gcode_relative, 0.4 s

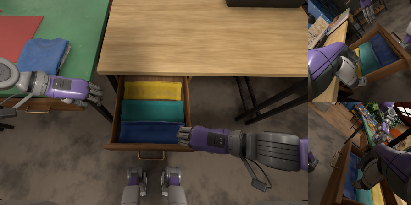R 213 -114 821, 19 22 -96, 17 95 25, 34, tips 15 23 124, 21 71 125, 4 71 125, -13 72 122. L 336 218 857, 6 -12 -99, -13 98 -12, 34, tips 15 -23 124, 21 -71 125, 4 -71 125, -12 -72 122. Base. Head 0 66. Camera 147 0 1286, 41 0 -91, 0 -100 0

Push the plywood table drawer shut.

T1 G91 G1 X-8.7 Y0.5 Z1.0 A2.1 B-0.5 C-1.0 S33.8
T2 G91 G1 X5.0 Y8.3 Z5.1 A-1.2 B-0.1 C1.1 S34.0
